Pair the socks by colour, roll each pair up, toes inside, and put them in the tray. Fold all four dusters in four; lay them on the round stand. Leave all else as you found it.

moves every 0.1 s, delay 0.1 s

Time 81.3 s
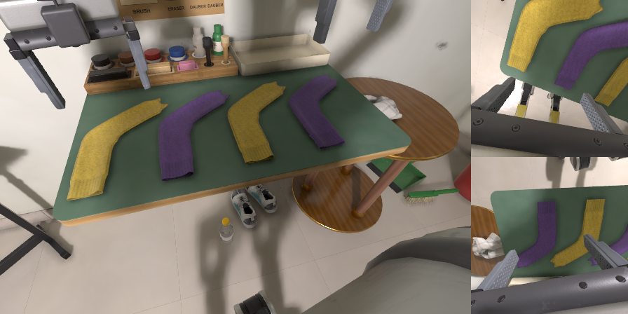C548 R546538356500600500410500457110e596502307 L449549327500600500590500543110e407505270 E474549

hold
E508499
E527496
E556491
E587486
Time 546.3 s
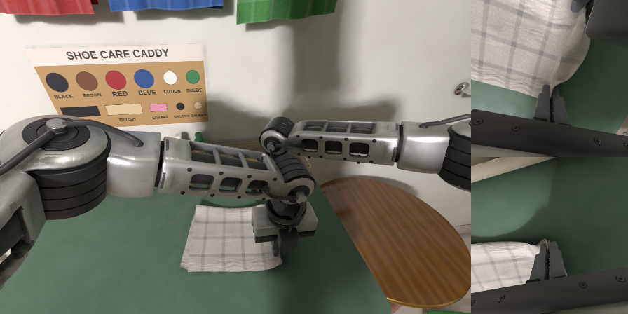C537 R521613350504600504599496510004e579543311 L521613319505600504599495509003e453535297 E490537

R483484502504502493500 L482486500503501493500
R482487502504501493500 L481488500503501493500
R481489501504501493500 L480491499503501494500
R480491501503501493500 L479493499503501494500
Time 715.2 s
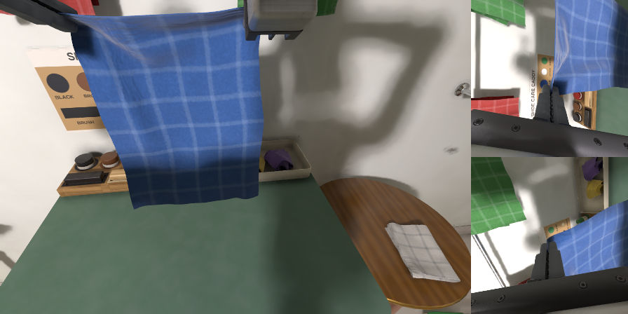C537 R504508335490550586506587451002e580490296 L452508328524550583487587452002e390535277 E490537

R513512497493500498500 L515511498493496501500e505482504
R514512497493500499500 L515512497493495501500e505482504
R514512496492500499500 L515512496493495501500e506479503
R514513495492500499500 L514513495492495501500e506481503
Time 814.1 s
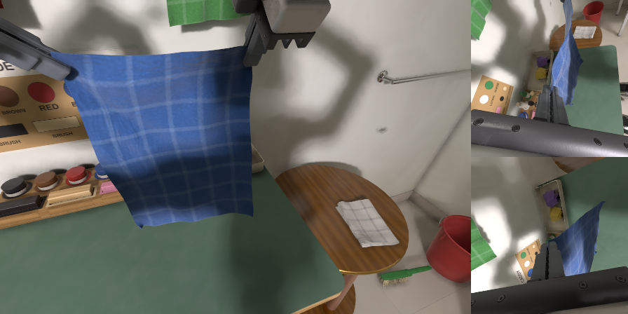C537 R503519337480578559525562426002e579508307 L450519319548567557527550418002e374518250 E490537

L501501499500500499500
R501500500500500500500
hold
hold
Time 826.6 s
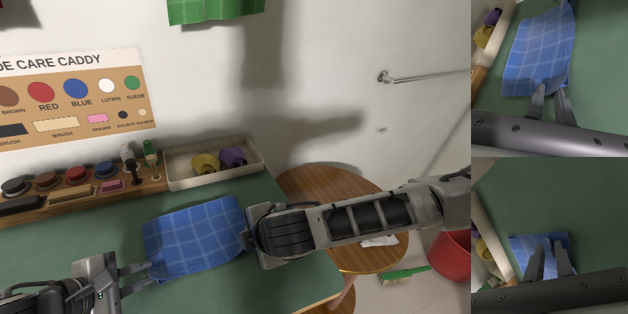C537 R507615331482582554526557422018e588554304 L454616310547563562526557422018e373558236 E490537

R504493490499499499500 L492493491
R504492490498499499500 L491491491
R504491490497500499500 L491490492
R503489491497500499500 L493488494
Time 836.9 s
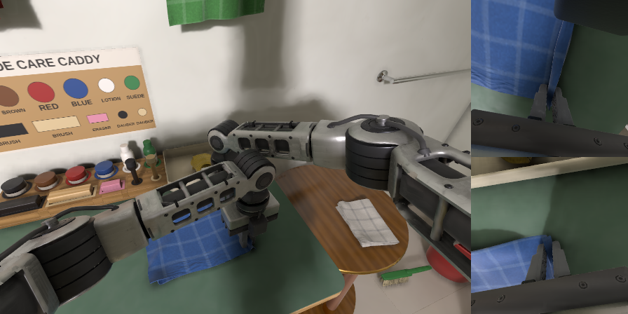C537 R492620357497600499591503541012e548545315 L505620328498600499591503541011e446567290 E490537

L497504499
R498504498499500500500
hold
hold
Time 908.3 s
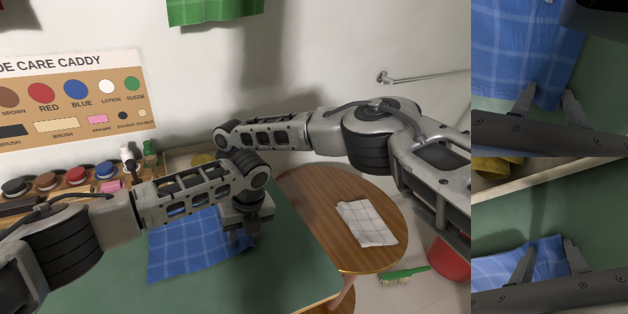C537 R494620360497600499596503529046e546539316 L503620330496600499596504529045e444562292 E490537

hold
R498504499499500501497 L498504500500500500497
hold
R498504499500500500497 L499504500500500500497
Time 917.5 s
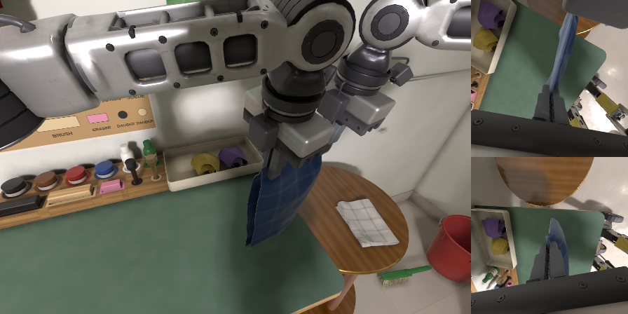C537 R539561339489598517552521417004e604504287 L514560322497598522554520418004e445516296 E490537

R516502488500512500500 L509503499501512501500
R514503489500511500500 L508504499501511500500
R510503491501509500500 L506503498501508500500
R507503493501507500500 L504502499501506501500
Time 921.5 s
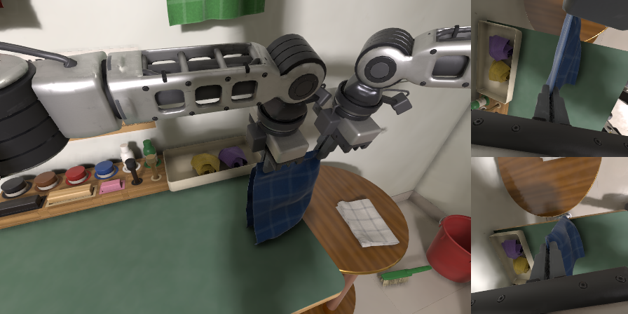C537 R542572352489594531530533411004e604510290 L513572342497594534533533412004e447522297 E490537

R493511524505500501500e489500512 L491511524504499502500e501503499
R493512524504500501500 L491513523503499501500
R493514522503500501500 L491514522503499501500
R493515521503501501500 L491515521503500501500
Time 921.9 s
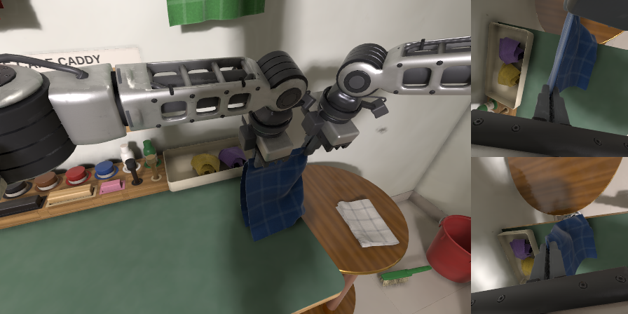C537 R539577360488593536530538412004e600510294 L510577350496592538533537413004e448524298 E490537

R494516521503501501500 L492515520503500501500
R494517520503500501500 L492517519503499501500
R494518519503500501500 L492518519503499502500
R495518518503500500500 L492519518503499501500
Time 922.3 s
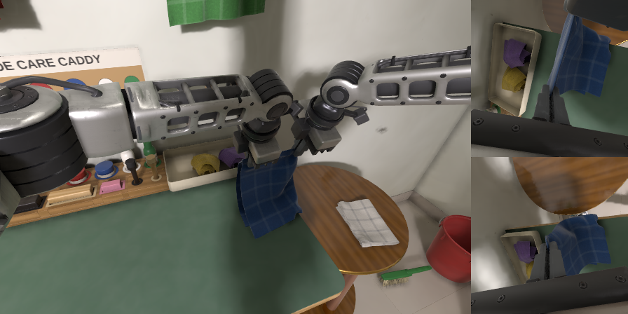C537 R536585370486591540529542414004e594514300 L507585360494590542532542415004e450529298 E490537

R495520517503500500500e488507510 L493520516503500501500
R496521515 L493522515
R496522514502500501500 L494522514502499501500
R497522513502500501500e494518507 L495522512
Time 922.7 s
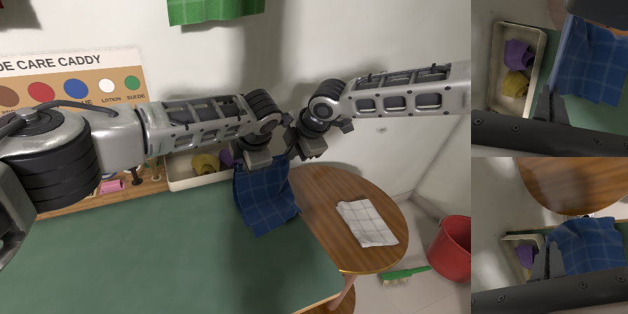C537 R534592375486590542529544415004e590517304 L505592366494589544532544416004e451534298 E490537

R498521511502500500500e495519506 L495521510502500501500
R498517508 L496517508
R499512506 L496512505
R500506504501500500500 L497507503
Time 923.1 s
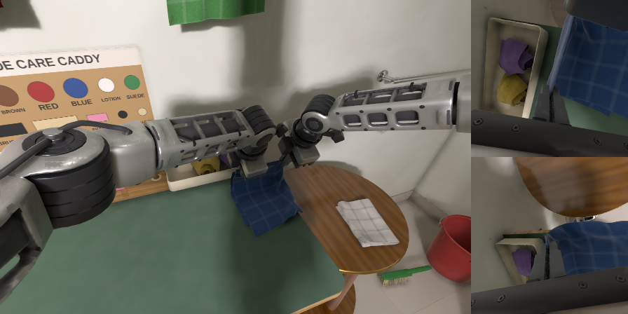C537 R533600379485589543529546416004e588524307 L504600369493588546532546417004e454539297 E490537

hold
hold
hold
R500497501 L498497501
R500494503 L497494503
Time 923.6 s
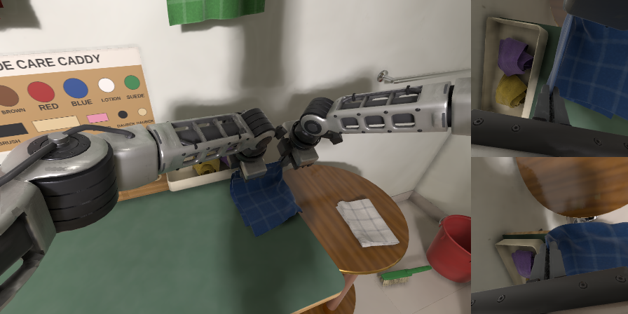C537 R533601380485589544529546416004e587524307 L504601370493588546532546417004e455540297 E490537

R499489504501501500500 L496490504501498500500
R499486505 L496487505
R499484505 L496484505
R499483504 L497483504500499501500e502488500
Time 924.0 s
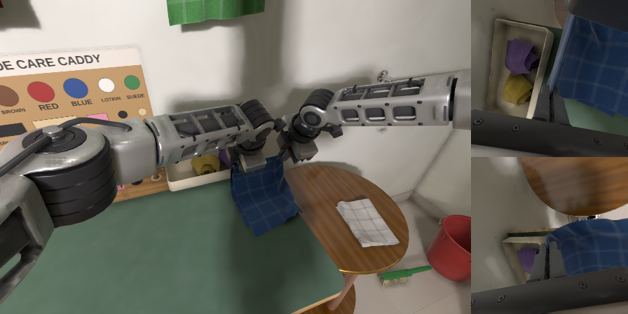C537 R532596381485588544528547416004e587523307 L503596372493588547533546418004e455538297 E490537

R500483503 L497482503
R500483502 L498482501
R501483501 L498484500
R501484501499500500500 L498484501499500500500
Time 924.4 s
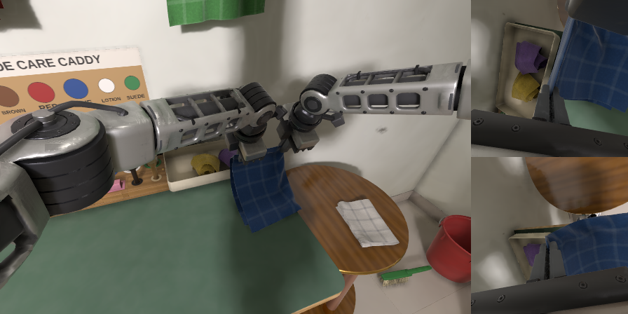C537 R532588382486588544528547416004e587520307 L503588372492588547533547418004e455533297 E490537

R501487500 L499487500
R501491501 L499491500
R501495501 L498495500500499500500
hold
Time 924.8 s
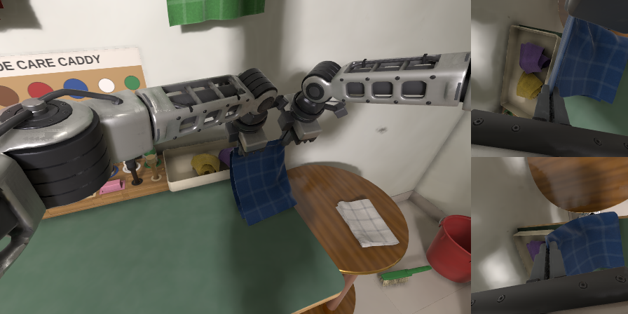C537 R532584382485589543528546416004e587519306 L503584372492589546533546417004e455531297 E490537

hold
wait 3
R503502502 L500503502
R504506504 L501507504
R505510506501500500500 L503511505501500501500
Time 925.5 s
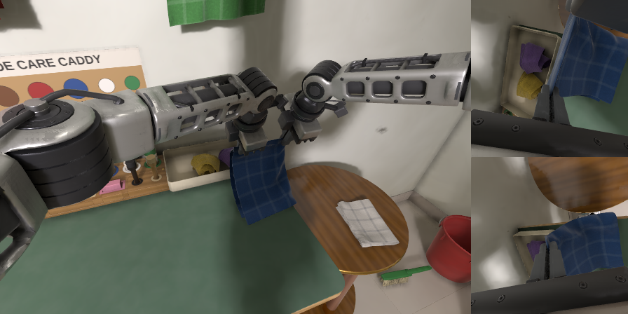C537 R532585383485589543528546416004e587519306 L503585373493589545533545417004e456532297 E490537

R505513506e499504501 L503513506502500501500
R504516505502501500500e498504502 L501516506502500501500
R502518505 L499518504
R500519504502500500500 L498519503502500501500
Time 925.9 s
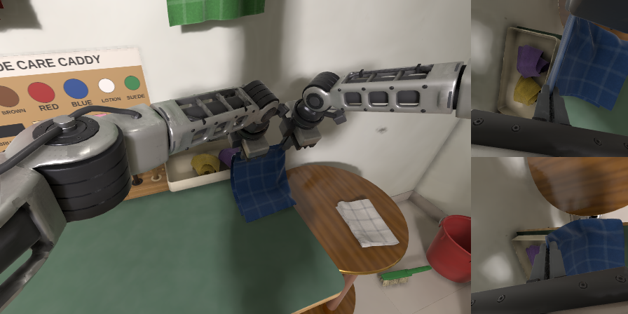C537 R533591385485588545528547416004e586521307 L504591375492588547532547418004e460535296 E490537

R500518503502500500500 L498519502
R501515501502500501500 L499516500502499501500
R503513498502500501500 L500513498502499501500
R505507491502500501500 L502507492502500501500
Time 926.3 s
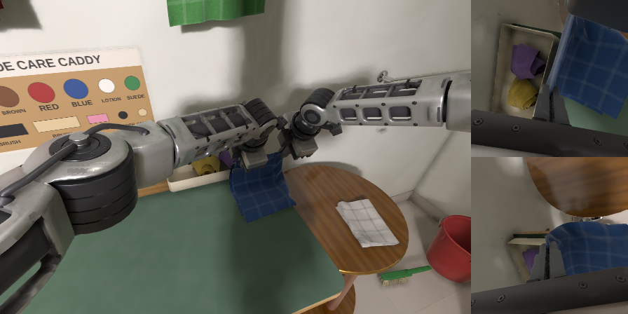C537 R533598385484587547528549418004e586525308 L504598375491587549532549419004e461539296 E490537

R506502486502500500500 L503502486502500501500
R506501484502500500500 L503500483502499501500
R505503485503499501500e513496492 L504503483502498501500e493494503
R505506486503499501500 L503506485503497501500
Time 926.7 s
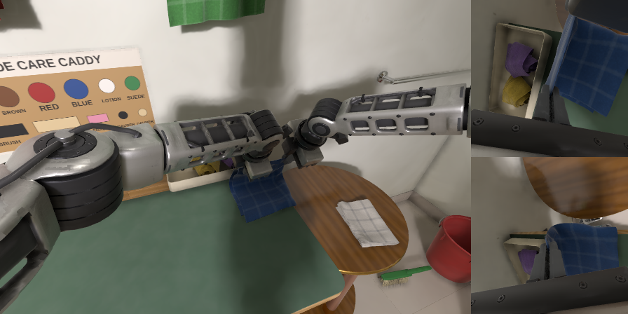C537 R535599379483585549528552419004e591525305 L506599370490585552532552421004e457539297 E490537

R504508487502499501500 L503509485503497501500
R503510488502498501500 L502511485502498501500
R503512489503498501500 L502512486502498502500
R503513489503499501500 L501513487502498502500
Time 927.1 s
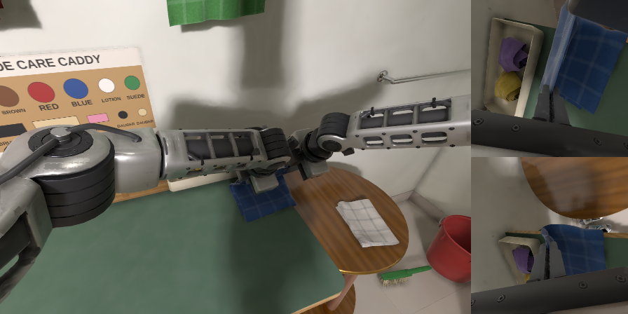C537 R536603373480583552529556422004e596526302 L508603363487583555534556424004e455539297 E490537

R503514489502499501500 L501513488502498501500
R502514490502499500500 L500514489502498501500
R502515491502499500500 L500515490502498501500
R502515493503500501500 L500516491503499501500
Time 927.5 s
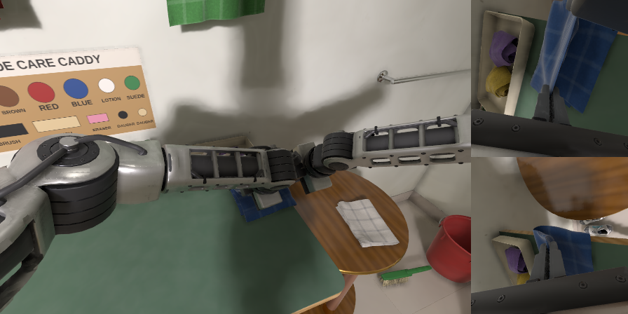C537 R537608369479581554530558424004e598528300 L508608358485581557535558426004e455541297 E490537

R502515493503500501500 L500515492
R502512495502500501500 L500512494502499501500
R501508497502500501500 L500509496
R501505499 L499505498501500501500
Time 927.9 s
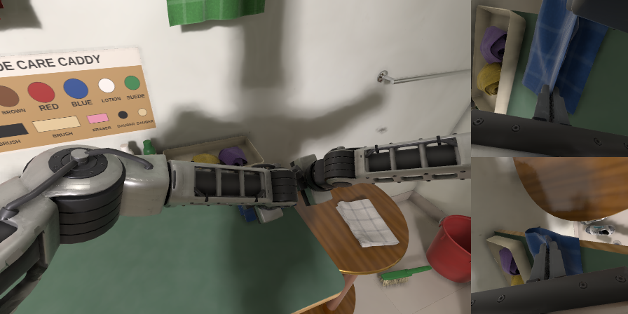C537 R537614367477579557529561427004e600534299 L509614355484579559534561429004e456545296 E490537

hold
hold
hold
R501500500500500499520 L499500500500499500520
hold
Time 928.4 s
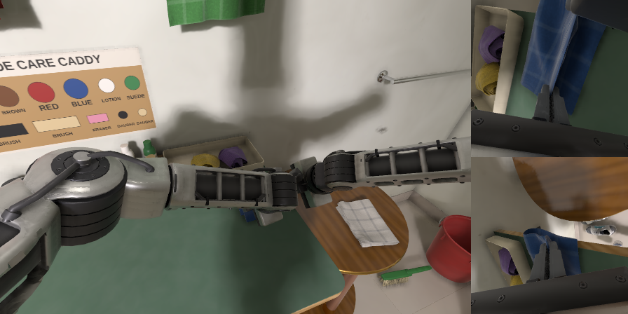C537 R537614366477579557529562427004e600534299 L508615355484578560534561429004e456545296 E490537

hold
hold
hold
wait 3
R501500498500500501500 L501499497
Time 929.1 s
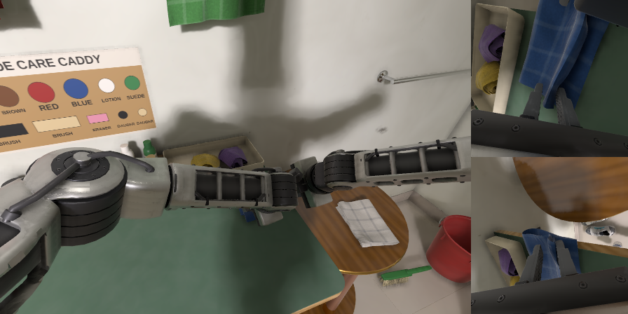C537 R537614367478579557530561427024e600534299 L508615355483578560535561429024e456545296 E490537

R501499495 L502498495
R502497492 L504497493500501500500
R502496491 L504496491
R503495490 L504495489e500493501
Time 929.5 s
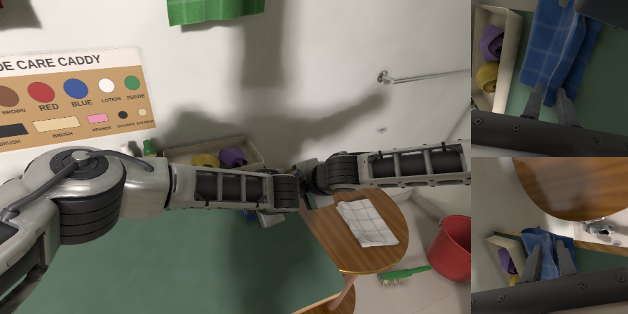C537 R538614364477579557529562427024e602534297 L509614353484579560534561429024e455544296 E490537

R503494489 L504494489
R503493489 L504493489
R504492490 L504492490
R504491491 L503491491
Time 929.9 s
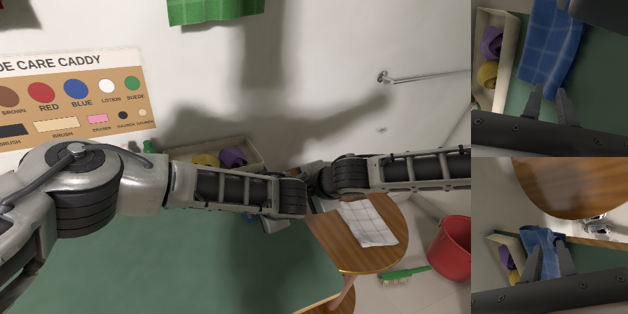C537 R539611360477579557529562427024e605533294 L511612348484579560534561429024e455542297 E490537

R504490492 L502490492
R503489493 L501490493
R502489494 L501489494
R502489495 L501488494
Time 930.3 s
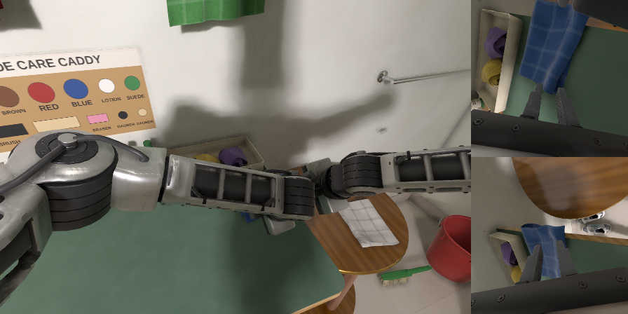C537 R541607356477579557529562427024e608532291 L512607345484578560534561429024e455539297 E490537

R503489496 L501489495
R501491497 L501492497
R501494499 L500494499
L500496500
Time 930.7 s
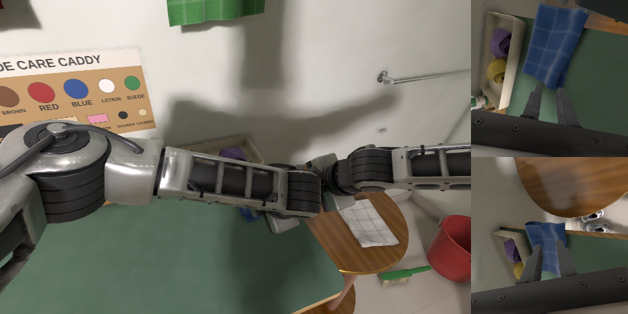C537 R542602354477579557529562427024e611530288 L512603343484579560534561429024e454537297 E490537

R500499500
hold
hold
R503497502501499501540 L495495497501501501510
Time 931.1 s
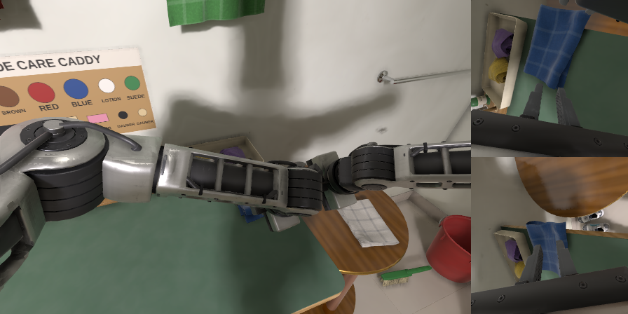C537 R542602354477579557529562427024e611530288 L512602343484579560534561429024e454536297 E490537

R506493504502497503540 L489489494502502501500
R509489506503495504540 L483482491502503501500
R511487508503493504516 L478478489502504502500e475478501
R512485509503492504500e510500484 L475475488503505503500
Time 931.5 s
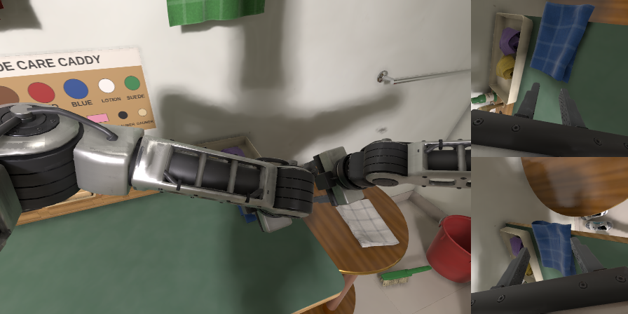C537 R545598357469575558531566431076e614529283 L505595339485576563529564429034e445530298 E490537

R512485509503492505500 L474473488503505503500
R511486508503492505500 L473472489503505502500
R510485508504492505500 L473470490503505502500e470474493
R509488507504492505500e506504490 L473471490503505502500
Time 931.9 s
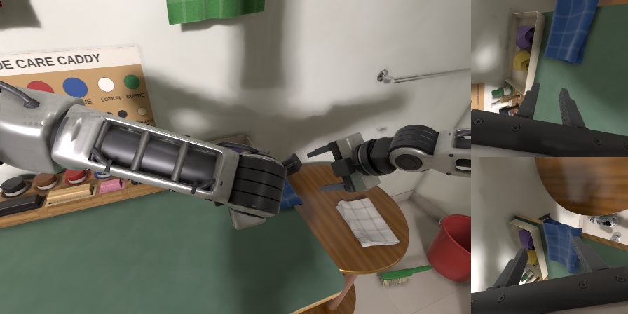C537 R550591360458570557533571438076e617529278 L495583335487573567523568430034e435522297 E490537

R509489507503492504500e504507493 L474472490502504502500
R508491507503492504500e502504495 L474472491502503502500
R506490507503493504500 L473471492502503502500
R506490507503493504500 L473471494502503502500
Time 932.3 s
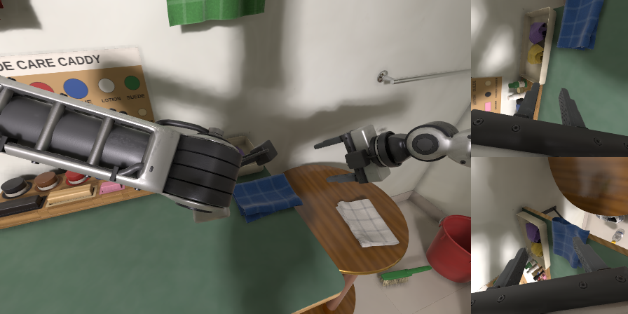C537 R554587363447564555535576445076e619531274 L484571331490570571516571432034e422513293 E490537

R505491507503493504500 L473471495502503502500
R504492507503493504500 L473471496502504502500
R503492506504493504500 L472471497502503502500
R503492506504493504500 L471471499502503501500
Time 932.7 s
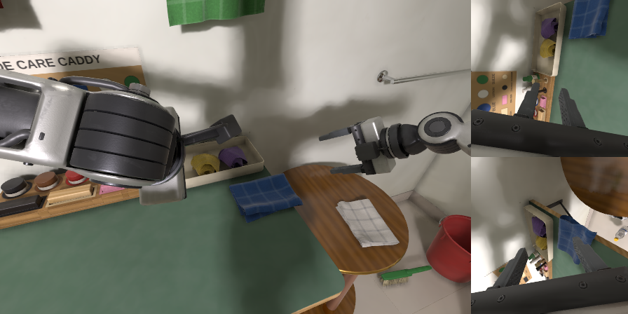C537 R556583366438559552536580452076e619532274 L472558328492568573510574433034e408506284 E490537

R503493506503493504500 L472471499502503501500
R501494506503493504500 L473472500502503502500
R501495506503494504500 L476474500502503502500
R501496504502495503500 L481479501501502501500e483496478
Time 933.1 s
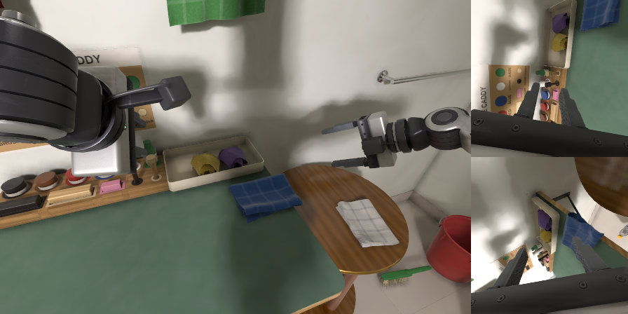C537 R557580369430552548535585460076e619534276 L460546328494565576506576435034e394503272 E490537

R500497503502497502500 L486485501501501501500e488497484
L492492501e494499492
R500500500500499500500 Le498500498
L500500500500500500500
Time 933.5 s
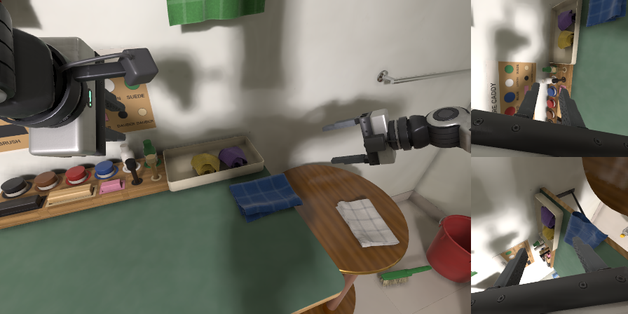C537 R557579370426549547534586463076e618535277 L455540328495564577504577436034e389502265 E490537

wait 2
R501501501500501500500
R502503503500502499500
R505506506501503497500
R508509510502505495500
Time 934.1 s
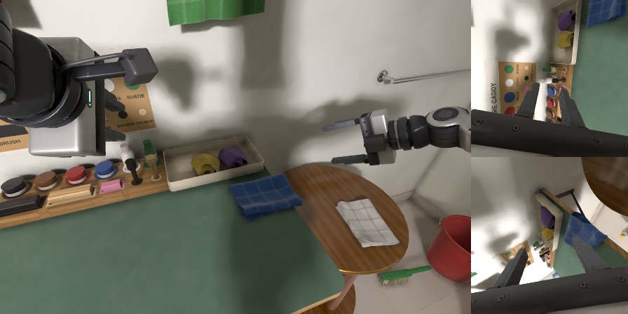C537 R557580371428550547535586463076e618535278 L455540328495564577504577436034e388502265 E490537

R511511513502506493500
R514511516503507492500e498504503 Le499500500
R516512519505509491500
R519512521507510490500
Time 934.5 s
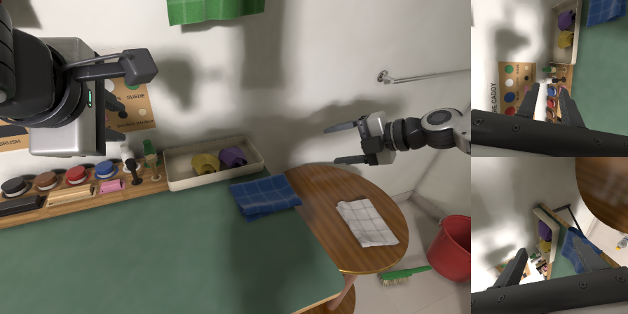C537 R562584376436554555540584463076e617536279 L455540328495564577504577436034e389503265 E490537

R520509523508510490500
R520506524510510490500
R519503525512509490500e496504505
R518498526515507490500e496507505
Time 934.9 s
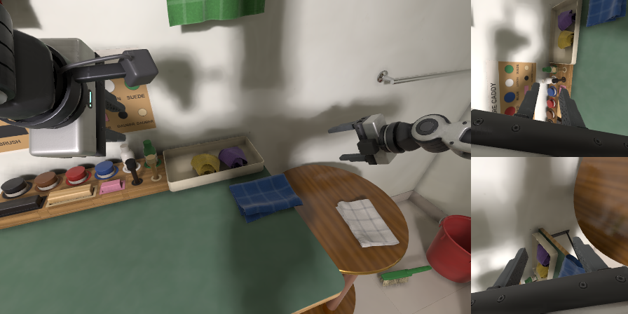C537 R570588385454555569547582466076e615536281 L455540328495564577504577436034e388503265 E490537

R514494525517506491500e495505507
R508489523518503492500
R502486520519500493500
R495483517520497495500e494503508 Le499500500
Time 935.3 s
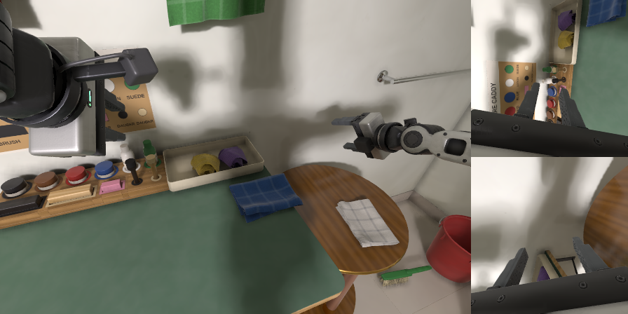C537 R576585396467542585555581482076e613539284 L455540328495564577504577436034e388503265 E490537

R489479513520494498500e493504510
R482473510520491502500e493505508
R480470507519489506500e492506509
R478467502517486510500e492508509
